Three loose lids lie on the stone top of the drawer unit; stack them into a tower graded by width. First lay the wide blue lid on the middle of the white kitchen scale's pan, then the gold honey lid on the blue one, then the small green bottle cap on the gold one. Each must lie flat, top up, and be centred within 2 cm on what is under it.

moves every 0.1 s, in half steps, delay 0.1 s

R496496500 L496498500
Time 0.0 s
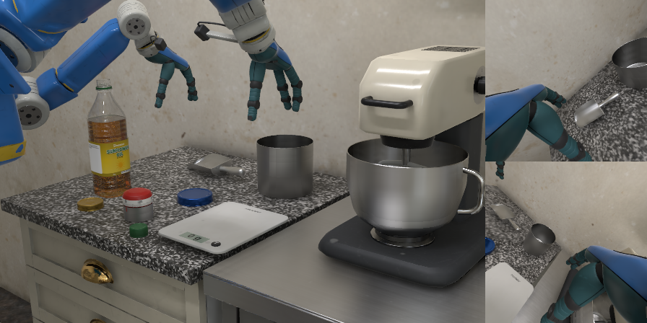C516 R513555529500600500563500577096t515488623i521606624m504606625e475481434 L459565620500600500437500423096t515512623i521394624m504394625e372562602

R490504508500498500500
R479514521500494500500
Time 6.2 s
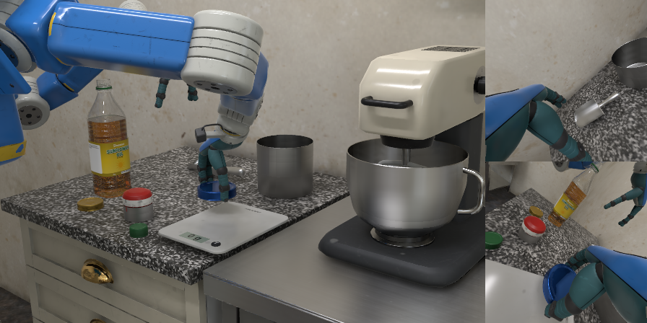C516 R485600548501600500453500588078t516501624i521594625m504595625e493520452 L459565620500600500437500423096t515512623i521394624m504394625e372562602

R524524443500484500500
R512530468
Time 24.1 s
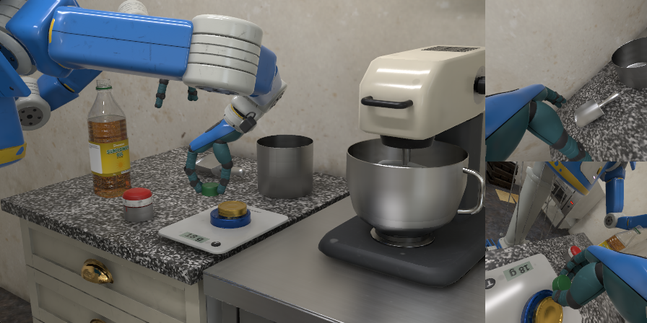C516 R485593535500600500406500535029t516524624i522567625m504569625e493522454 L459565620500600500437500423096t515512623i521394624m504394625e373562602

R540520505500510500500
R517524501
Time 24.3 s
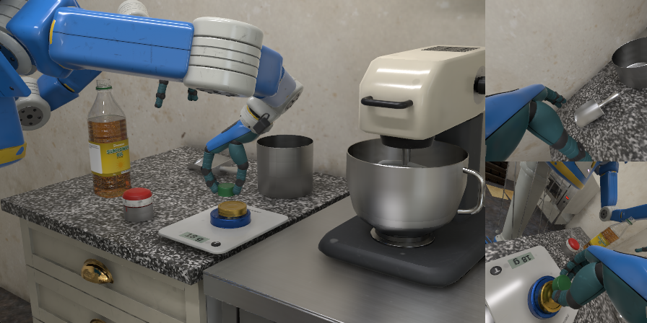C516 R492595536500600500409500540029t516524624i522567625m504569625e493522455 L459565620500600500437500423096t515512623i521394624m504394625e373562602

R503518499
hold
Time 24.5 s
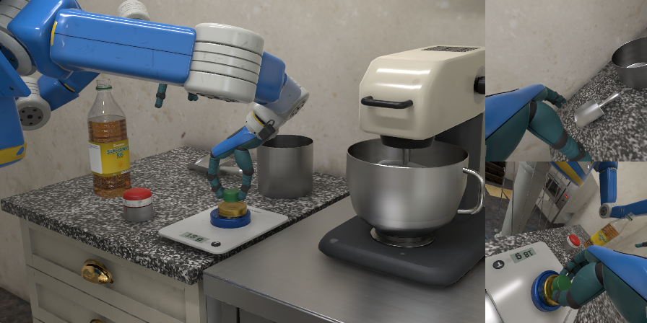C516 R493598536499600500409499541029t516524624i522567625m504569625e493524456 L459565620500600500437500423096t515512623i521394624m504394625e373562602

R496498500501500498500
hold
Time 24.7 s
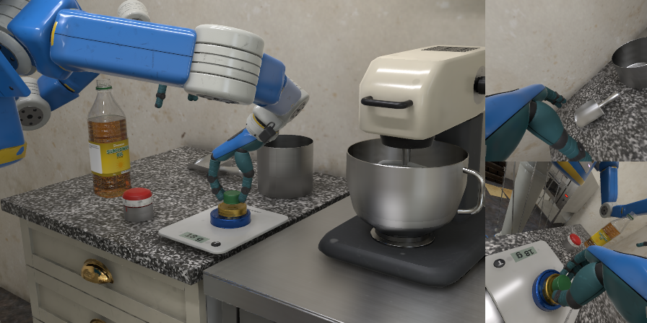C516 R493598536500600500409500541029t516524624i522567625m504569625e493525456 L459565620500600500437500423096t515512623i521394624m504394625e373562602

hold
R498498499
R498502499
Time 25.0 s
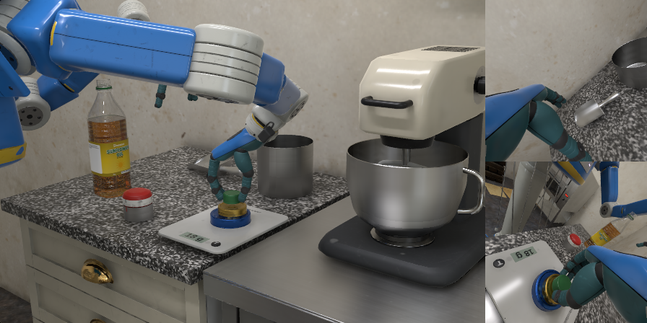C516 R493598536500600500409500541029t516524624i522567625m504569625e493525456 L458565620500600500437500423096t515512623i521394624m504394625e373562602

R497506501
R496506500
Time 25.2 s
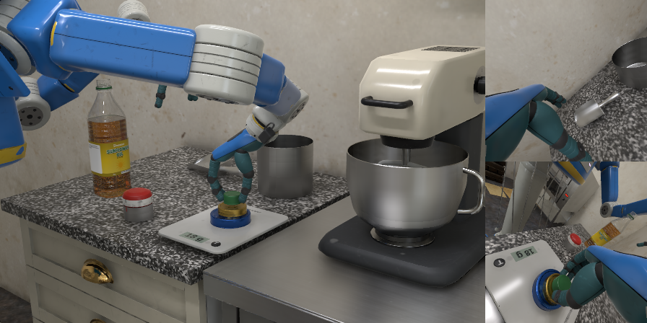C516 R493599536500600500409500541029t516524624i522567625m504569625e493525456 L459565620500600500437500423096t515512623i521394624m504394625e373562602

R496504498
R496504498
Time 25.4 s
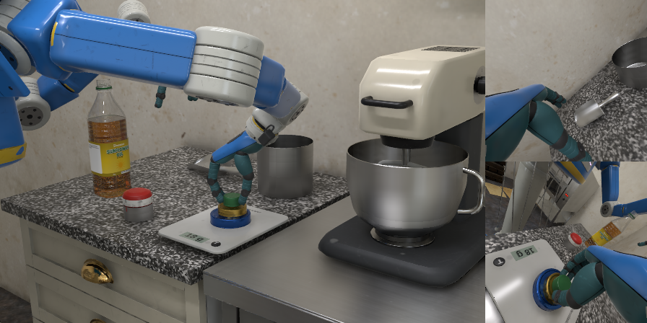C516 R493600536500600500409500541029t516524624i522567625m504569625e493526456 L459565620500600500437500423096t515512623i521394624m504394625e373562602

R498502499t502515497
R497502501
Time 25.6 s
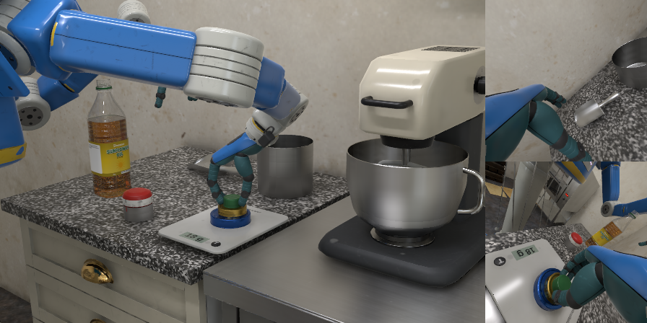C516 R493600536500600500409500541029t516524624i522567625m504569625e493526456 L459565620500600500437500423096t515512623i521394624m504394625e373562602

R498502499
R498504499
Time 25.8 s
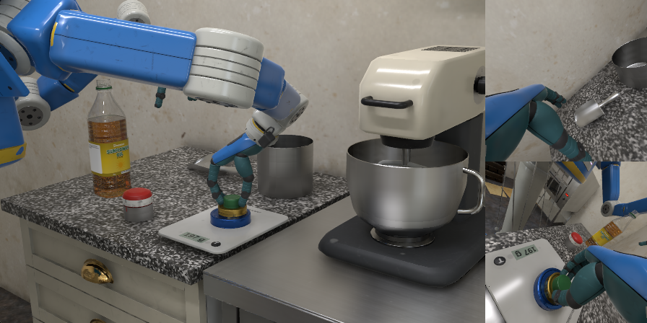C516 R493601536500600500409500541029t516524624i522567625m504569625e493526456 L458565620500600500437500423096t515512623i521394624m504394625e373562602

R498496499
hold
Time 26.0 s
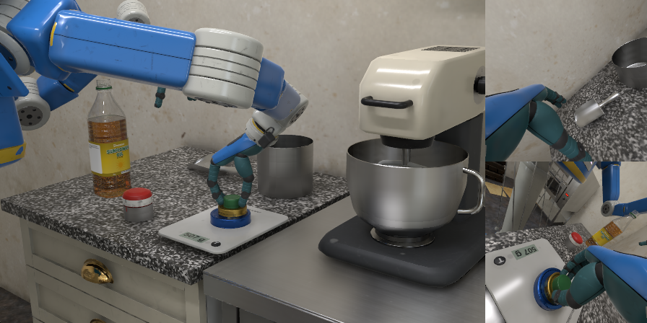C516 R493601536500600500409500541029t516524624i522567625m504569625e493526456 L458565620500600500437500423096t515512623i521394624m504394625e373562602

hold
hold
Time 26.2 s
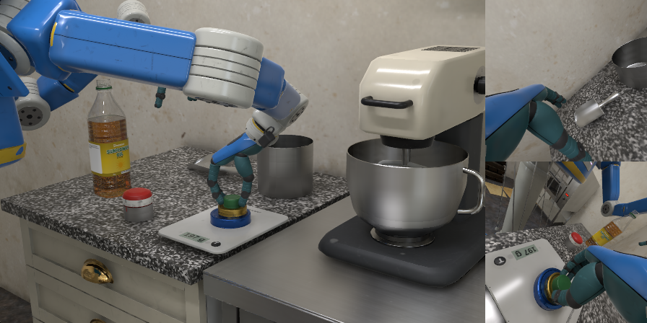C516 R493600536500600500409500541029t516524625i522567625m504569625e493526456 L458565620500600500437500423096t515512623i521394624m504394625e373562602

hold
hold
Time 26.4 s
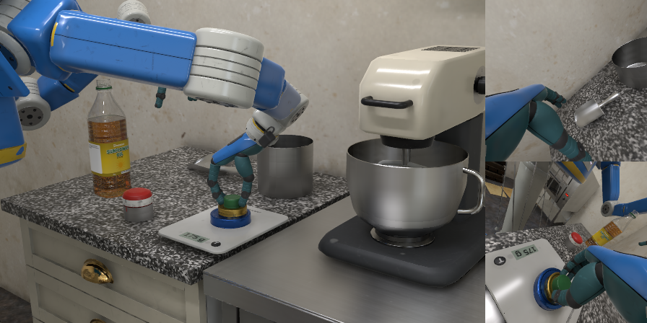C516 R493600536500600500409500541029t516524625i522567625m504568625e493526456 L459565620500600500437500423096t515512623i521394624m504394625e373562602

R496500498t500508498i499495499m500497499
Rt501500500i500500501m500499500
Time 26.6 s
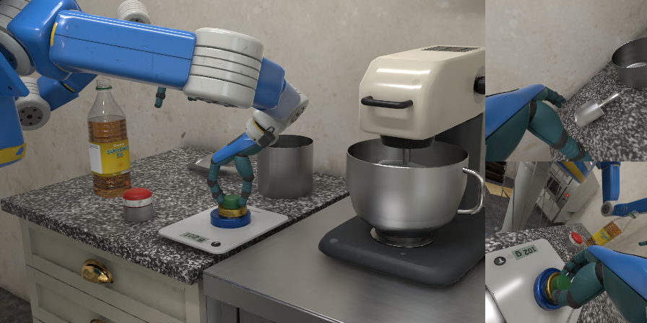C516 R493600536500600500409500541029t516524625i522567625m504569625e493526456 L458565620500600500437500423096t515512623i521394624m504394625e373562602

R496498500t500498500i500502500m500502500
R497492501t500496500i500504500m500504500
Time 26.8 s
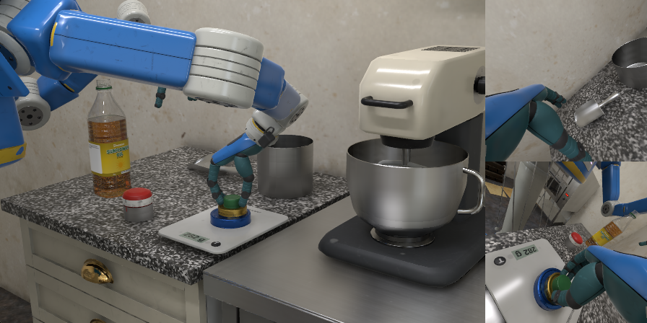C516 R493600536500600500409500541032t516522625i522568626m504569625e493526456 L458565620500600500437500423096t515512623i521394624m504394625e373562602

R498478499t500490500i500511500m500511500
R498458499t499479499i500523500m500521500
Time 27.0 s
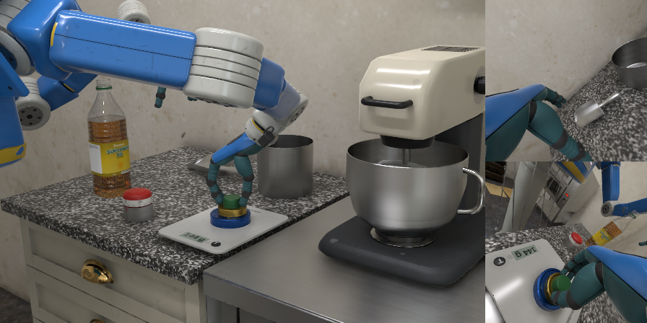C516 R493600536500600500409500541035t516520625i521570625m504571625e493526456 L459565620500600500437500423096t515512623i521394624m504394625e373562602

R498430499t500474500i500530500m500529500
R496406500t500479499i500524499m500525499
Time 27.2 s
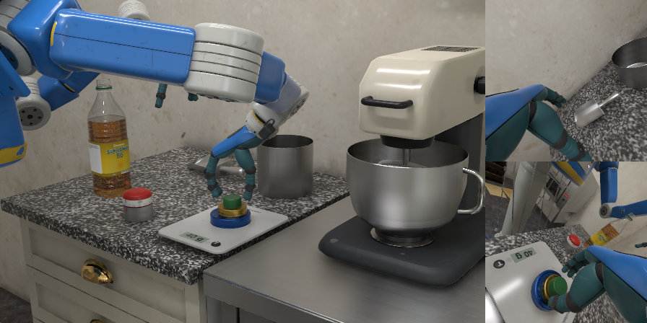C516 R493595536500600500409500541062t516508625i522585626m504585626e493524455 L459565620500600500437499423096t515512623i521394624m504394625e373562602

R496398500t500485498m500516499
R496402500t499492498i500505498m500507500
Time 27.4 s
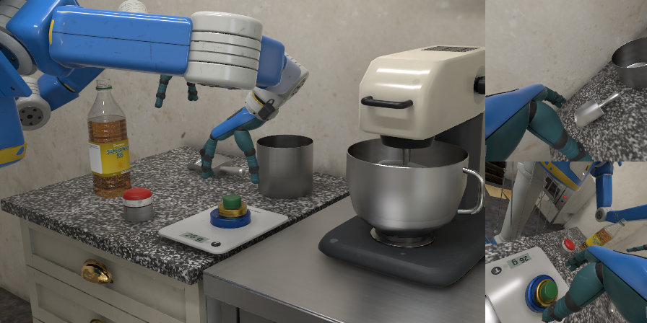C516 R493585536500600500409500541093t516494624i522602625m504602625e493520454 L459565620500600500437500423096t515512623i521394624m504394625e373562602

R497420501
R497442501
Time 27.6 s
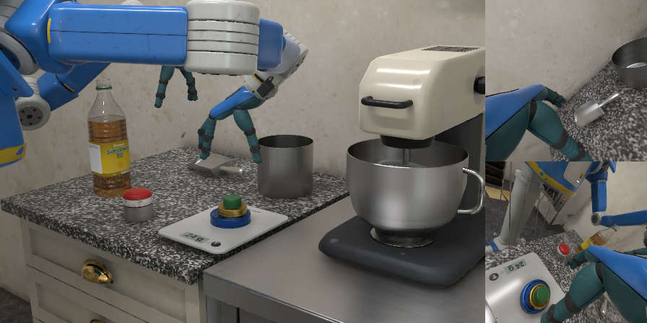C516 R493576536500600500409500541096t515489623i521602626m504606625e493516453 L458565620500600500437500423096t515512623i521394624m504394625e373562602

R498468499e501484503 Le502498501
hold
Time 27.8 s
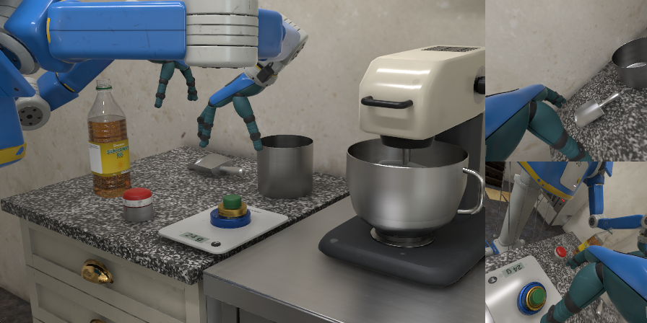C516 R493571536500600500409500541096t515488623i521602626m504606625e493513453 L458565620500600500437500423096t515512623i521394624m504394625e373562602

hold
hold
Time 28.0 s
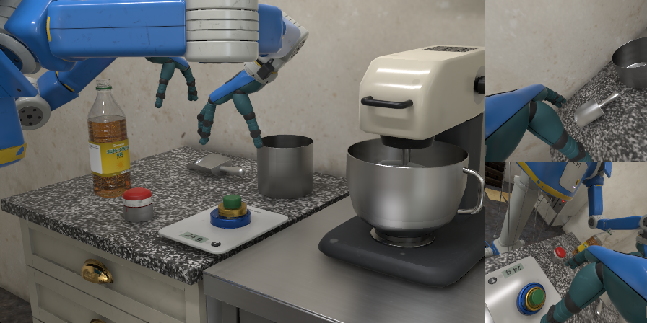C516 R493571536500600500409500541096t515487623i521602626m504606625e493512453 L459565620500600500437500423096t515512623i521394624m504394625e373562602

hold
hold
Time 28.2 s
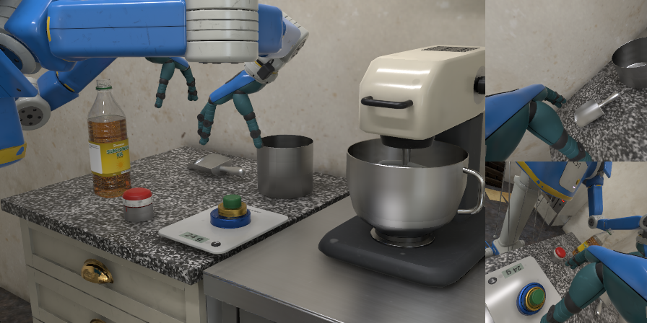C516 R493571536500600500409500541096t515487623i521602626m504606625e493512453 L459565620500600500437500423096t515512623i521394624m504394625e373562602

hold
hold
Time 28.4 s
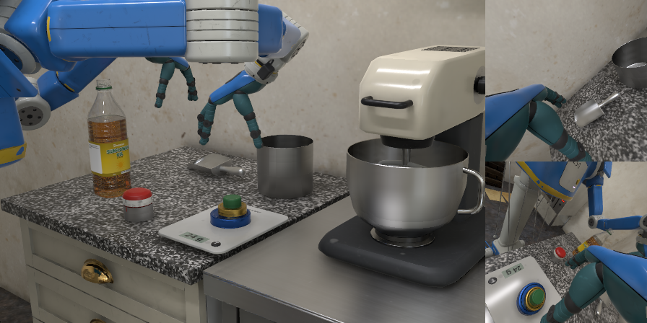C516 R493571536500600500409500541096t515487623i521602626m504606625e493512453 L459565620500600500437500423096t515512623i521394624m504394625e373562602

hold
hold
